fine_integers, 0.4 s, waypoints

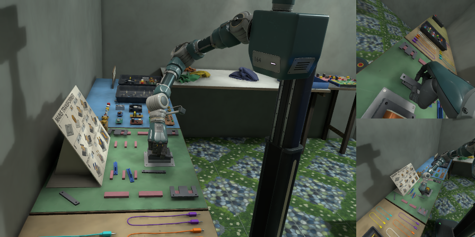R 405 -166 62, 2 1 -100, 34 94 1, 5, tips 18 32 107, 19 59 108, 6 45 63, -10 42 56, -22 42 51. Base. Camera 897 803 644, -47 -81 -35, -88 48 7
40504,-16614,6247,5359,30810,161,456,1811,3238,10687,1870,5904,10783,638,4483,6306,-1030,4210,5590,-2200,4199,5064,0,0,0

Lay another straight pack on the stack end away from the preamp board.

37518,-24739,9739,5368,30884,82,0,1810,3535,10473,1924,5472,10572,639,4440,6308,-1058,4235,5572,-2149,4160,5085,0,-2,-1
